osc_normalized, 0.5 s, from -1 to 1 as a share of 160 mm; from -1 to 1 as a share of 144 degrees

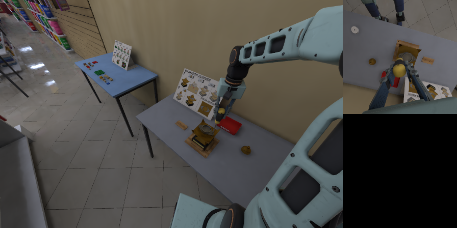R 480 70 313, -1 -1 -100, -10 100 -1, 31. Base. Camera -6 162 750, 66 23 -72, 34 -94 0

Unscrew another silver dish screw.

[-0.006, -0.004, 0.001, 0.001, 0.002, 0.448, 0.69, 0.000, 0.000, 0.000]
